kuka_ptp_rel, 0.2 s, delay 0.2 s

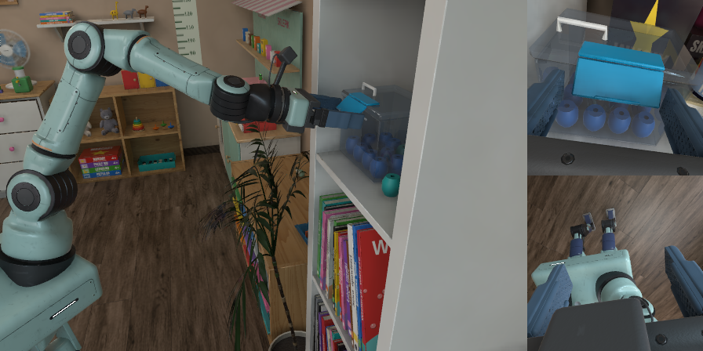R joints -66 -1 -36 78 -21 108 24, 285 -174 167, 0 0 -100, 0 -100 0, 94. L joints 25 9 13 94 62 -38 107, 519 506 119, 69 69 -21, 71 -70 0, 94. Torso joints 337. Camera 784 -187 359, -49 74 -45, 84 54 -3

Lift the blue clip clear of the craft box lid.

R: PTP_REL {A1 -0.02, A2 -0.05, A3 0.02, A4 0.04, A5 -0.03, A6 0.01, A7 0.03}
L: PTP_REL {A1 0.06, A2 -0.15, A3 -0.07, A4 0.30, A5 -0.45, A6 -0.11, A7 0.78}
